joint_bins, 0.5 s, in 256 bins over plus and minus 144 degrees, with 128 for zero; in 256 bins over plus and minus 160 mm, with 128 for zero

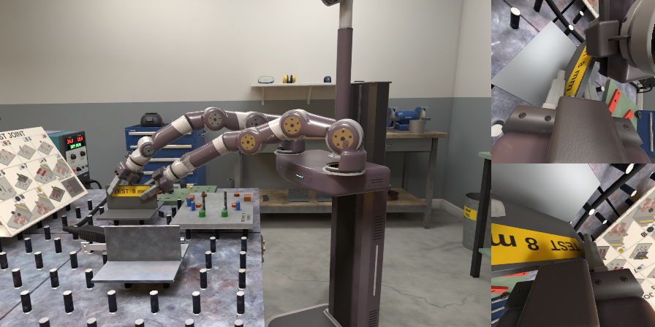R joints 5 82 -13 49 -20 27 -108, 761 -291 127, 57 -21 -79, 75 52 40, 37. L joints -42 77 22 18 -69 19 111, 660 -253 123, 79 -30 -54, -3 -89 45, 29. Torso joints 684. Base. Camera 690 1058 481, -32 -93 -19, -94 33 -2

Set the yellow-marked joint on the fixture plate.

128 126 128 130 128 128 128 1 128 124 131 129 128 128 128 0 128 128 128 128
